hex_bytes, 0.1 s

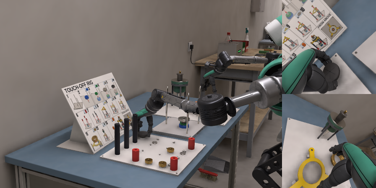R 374 450 1905, 0 100 0, -47 0 88, 96, tips 15 -12 123, 21 106 124, 4 106 125, -13 107 122, -28 104 102. L 13 566 1563, 0 100 0, 79 0 -61, 49, tips 15 -14 124, 24 -78 125, 6 -79 125, -10 -40 60, -21 -40 54. Base. Camera 587, 0 24 97, 100 -1 0

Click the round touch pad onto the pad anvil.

8008008008008008000008008008008008008008008008008008008008008008008007FD7E1800800800A448008008008008008008008008008017F37EF8007FB7F0800800800
